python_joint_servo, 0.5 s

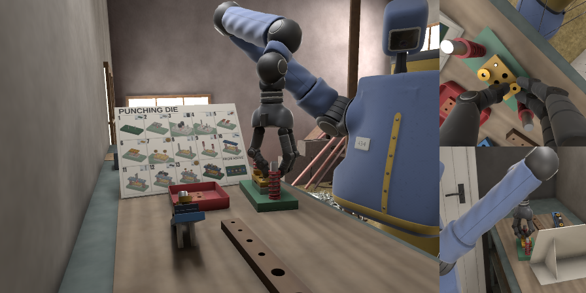R joints 137 22 -112 125 -62 33 75, 556 -4 91, 0 0 -100, -47 88 0, 9, tips 0 -16 176, 15 16 177, -15 15 177. Torso joints 457. Camera 1019 638 281, -43 -89 -15, -90 44 -3
arm.servo_j([2.383, 0.382, -1.953, 2.179, -1.086, 0.580, 1.308])
arm.gripper.move(0.009)
arm.move_thumb(0.000, -0.016, 0.176)
arm.move_index(0.015, 0.016, 0.177)
arm.move_middle(-0.015, 0.015, 0.177)
torso.move(0.457)

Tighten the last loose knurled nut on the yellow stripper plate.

arm.servo_j([2.392, 0.380, -1.957, 2.176, -1.078, 0.589, 1.288])
arm.gripper.move(0.019)
arm.move_thumb(0.000, -0.022, 0.176)
arm.move_index(0.015, 0.022, 0.178)
arm.move_middle(-0.015, 0.020, 0.177)
